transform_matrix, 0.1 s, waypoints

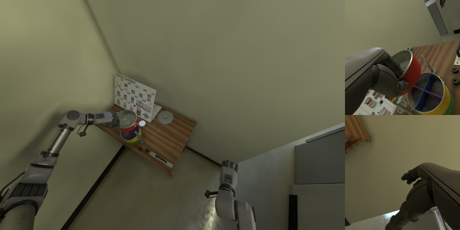R 362 -267 156, 25 -40 -88, 96 2 27, 96, tips 15 -12 123, 26 105 124, 5 106 125, -16 106 122, -40 102 103. L 487 434 229, 15 -21 -97, -54 80 -26, 0, tips 15 -40 123, 21 -53 126, 5 -49 125, -11 -51 121, -31 -61 109. Base. Head 12 58. Camera 228 14 886, 53 11 -84, 21 -98 0
right matrix: 0.093 0.963 0.254 0.362 0.916 0.017 -0.401 -0.267 -0.390 0.270 -0.880 0.156; gripper: 0.096; thumb: 0.015 -0.012 0.123; index: 0.026 0.105 0.124; middle: 0.005 0.106 0.125; ring: -0.016 0.106 0.122; little: -0.040 0.102 0.103
left matrix: -0.825 -0.543 0.154 0.487 -0.565 0.798 -0.211 0.434 -0.008 -0.261 -0.965 0.229; gripper: 0.000; thumb: 0.015 -0.040 0.123; index: 0.021 -0.053 0.126; middle: 0.005 -0.049 0.125; ring: -0.011 -0.051 0.121; little: -0.031 -0.061 0.109
base: 0.000 0.000 0.000
head: 0.206 1.004

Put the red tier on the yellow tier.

right matrix: 0.094 0.963 0.254 0.362 0.915 0.017 -0.403 -0.267 -0.392 0.270 -0.879 0.156
left matrix: -0.832 -0.534 0.153 0.456 -0.555 0.801 -0.223 0.439 -0.004 -0.270 -0.963 0.209; thumb: 0.025 -0.089 0.085; index: 0.018 -0.019 0.104; middle: 0.005 -0.034 0.115; ring: -0.010 -0.044 0.117; little: -0.032 -0.059 0.109
